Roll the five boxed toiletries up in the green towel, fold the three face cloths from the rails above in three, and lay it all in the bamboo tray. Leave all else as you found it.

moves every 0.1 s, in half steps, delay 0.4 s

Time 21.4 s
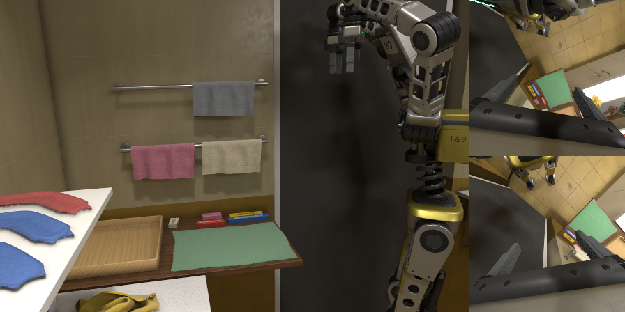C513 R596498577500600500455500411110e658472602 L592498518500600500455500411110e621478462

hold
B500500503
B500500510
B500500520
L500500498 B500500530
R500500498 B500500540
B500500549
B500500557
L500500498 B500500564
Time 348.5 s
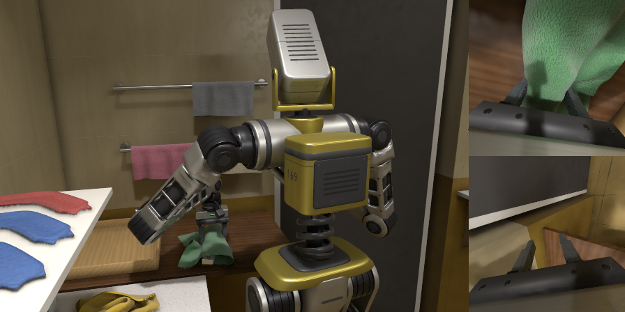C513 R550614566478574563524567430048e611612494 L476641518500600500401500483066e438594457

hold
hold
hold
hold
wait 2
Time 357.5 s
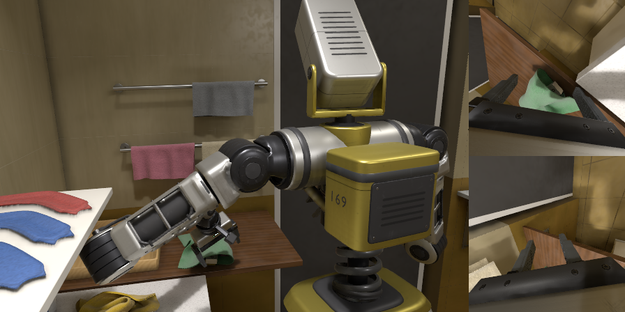C513 R564614526478574563524567430048e625612455 L485627476518586548419541458110e440577387

L500502500500500500500
hold
E505499
E522496
E548491
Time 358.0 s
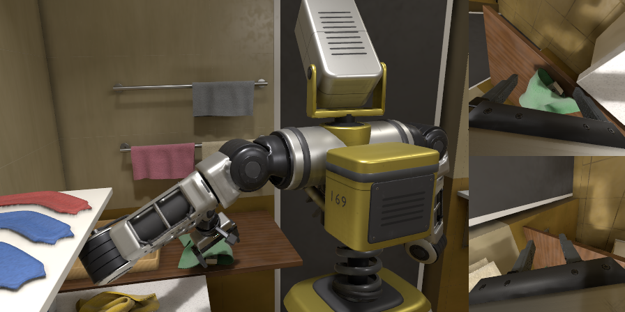C513 R564614526478574563524567430048e625612455 L486627476519585549419542458110e440577387

E579485
E609479
E633475
E651471
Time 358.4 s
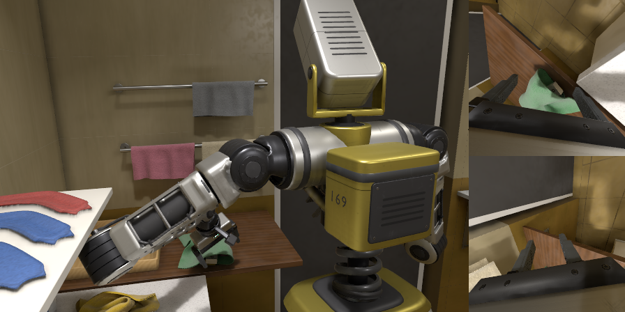C513 R564614526478574563524567430048e625612455 L486627476519585549419542458110e440577387

E661470
E663469
E656471
E641473
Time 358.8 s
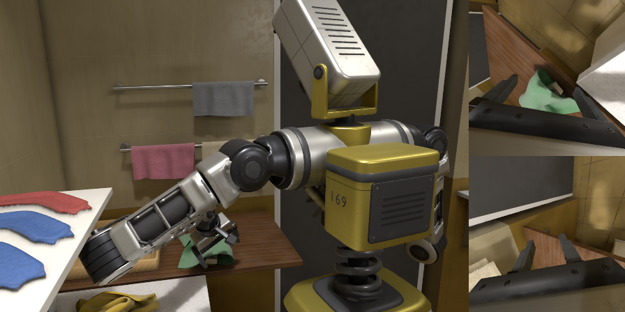C513 R564614526478574563524567430048e625612455 L486627476519585549419542458110e440577387

E619478
E590483
E557489
hold
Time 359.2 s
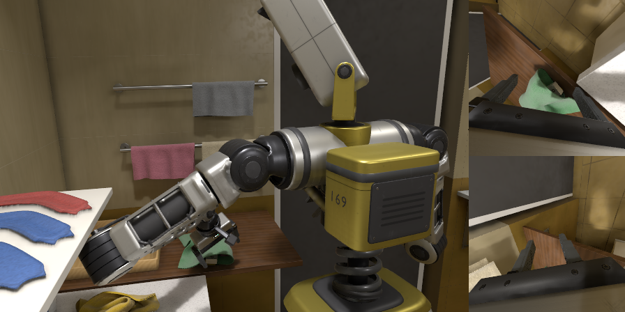C513 R564614526478574563524567430048e625612455 L486627476519585549419542458110e440577387

hold
hold
hold
hold
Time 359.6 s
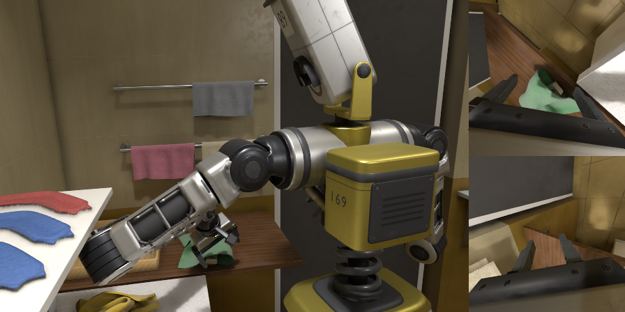C513 R564614526478574563524567430048e625612455 L486627476519585549419542458110e440577387

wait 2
Le509512493
Le524532487
Le536546482
Le545552481
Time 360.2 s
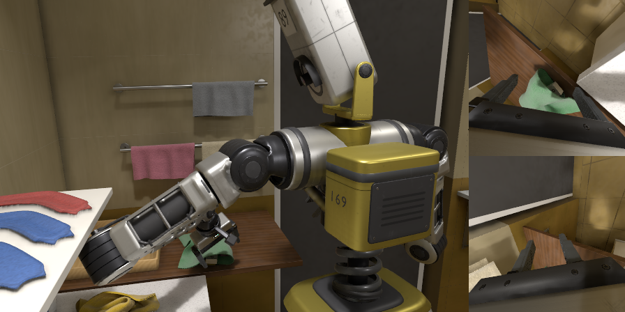C513 R564614526478574563524567430048e625612455 L486627476519585549419542458110e440577387

Le548552484
Le554552486
Le552546490
hold
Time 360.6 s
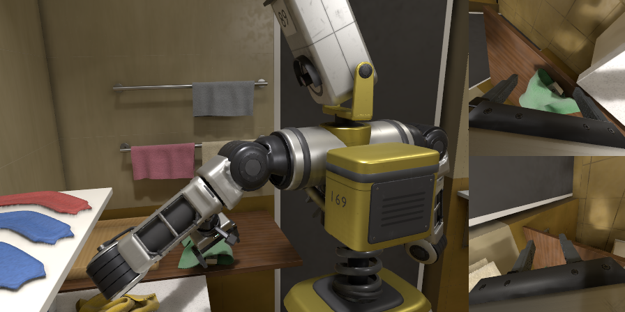C513 R564614526478574563524567430048e625612455 L486627476519585549419542458110e447585383

hold
L498500500504496497500
L496498500509492491500
L494498499512488487500e521500464
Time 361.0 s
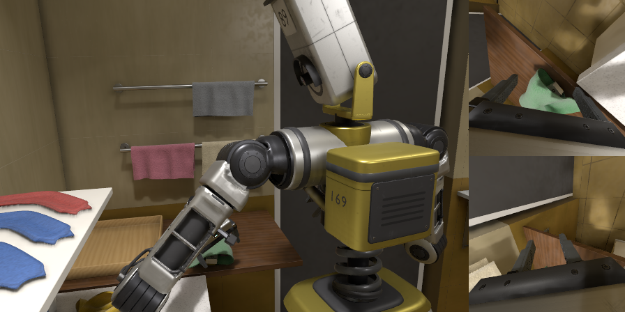C513 R564614526478574563524567430048e625612455 L486627476519585549420542458110e455593381

L494500499514484486500
L492500499518480482500
L490498499521480480500
L490498499521480480500
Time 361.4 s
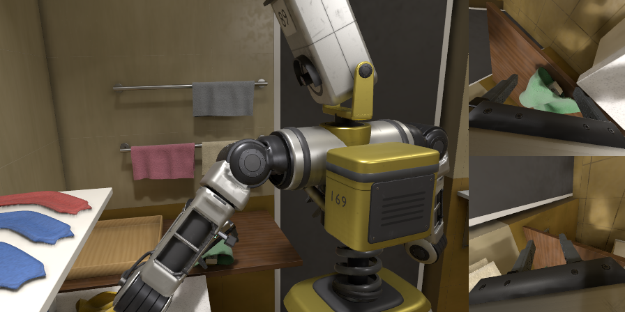C513 R564614526478574563524567430048e625612455 L485627476521582553423547457110e457593379

L490498501520480482500
L490498501520478482500
L490496499521478480500
L490496499521480480500
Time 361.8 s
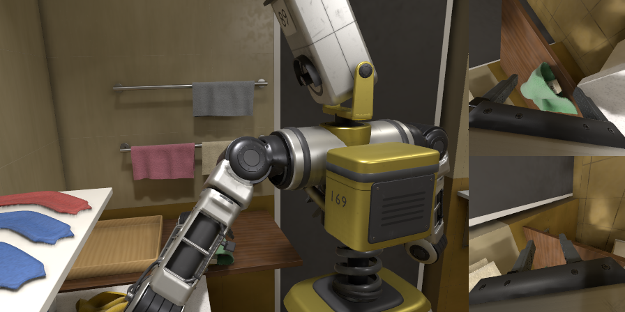C513 R564614526478574563524567430048e625612454 L483627476523570568439564454110e465593367

L490496499521480480500
L490496499521480480500
L490494499519480480500
L490494499521480480500
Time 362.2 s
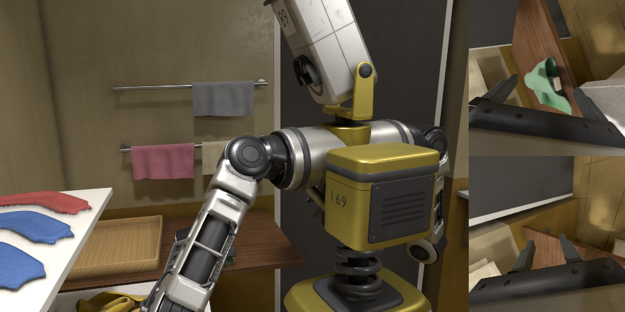C513 R564614526478574563524567430048e625612454 L481626476520556581456579457110e474592360

L490494497521480480500
L490494497521480480500
L490494499521480480500
L488496499516482484500
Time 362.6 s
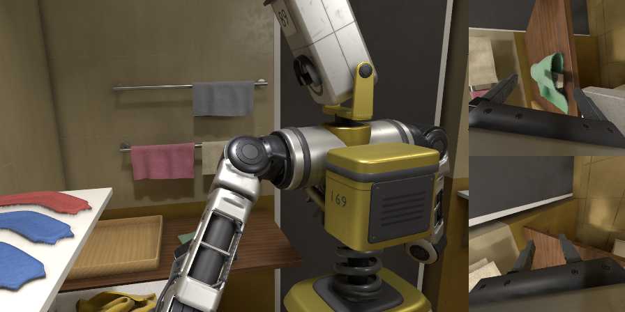C513 R564614526478574563524567430048e625612455 L479625476514540590475590464110e478590355

L488498497514484486500
L494496497513488490500
L496496498509492493500
L498496500504496497500
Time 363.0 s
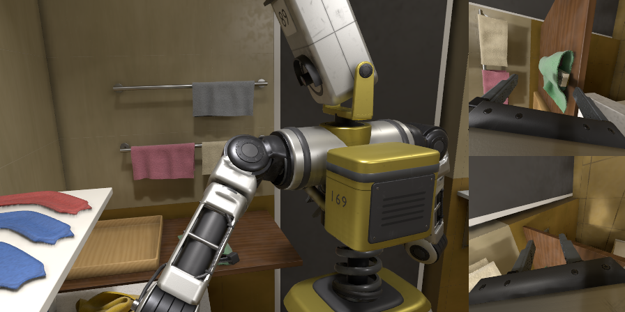C513 R564614526478574563524567430048e625612454 L477624475507527596490596474110e471585354

L500498500502498498500
hold
hold
hold
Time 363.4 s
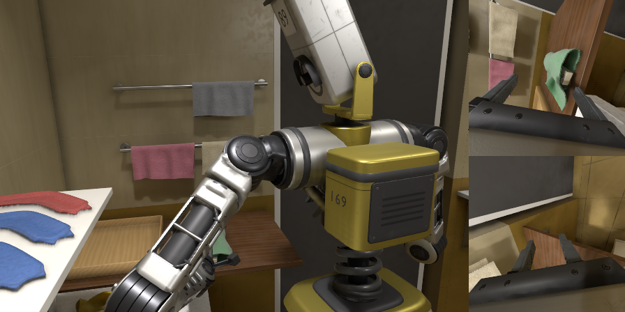C513 R564614526478574563524567430048e625612454 L476623475501519598499598481110e463581357

hold
hold
L500500502
L500502502
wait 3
E493502
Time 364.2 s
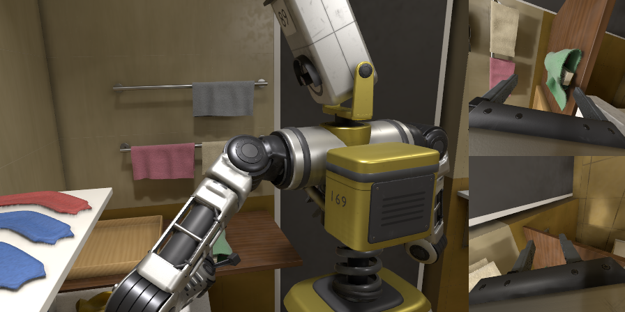C513 R564614526478574563524567430048e625612455 L476623475500519598500598481110e463581357

E473506
E442512
E408519
E380525
E360529
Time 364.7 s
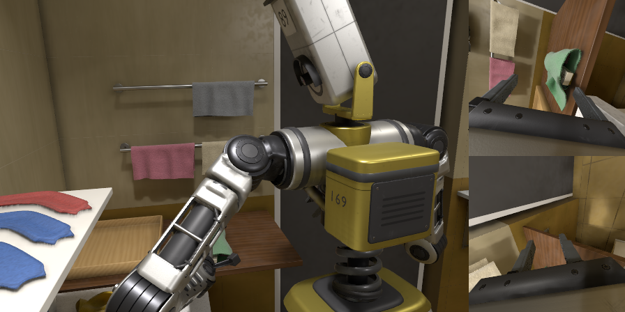C513 R564614526478574563524567430048e625612455 L476623475500519598500598481110e463582357

E351531
E354531
E369527
E394522
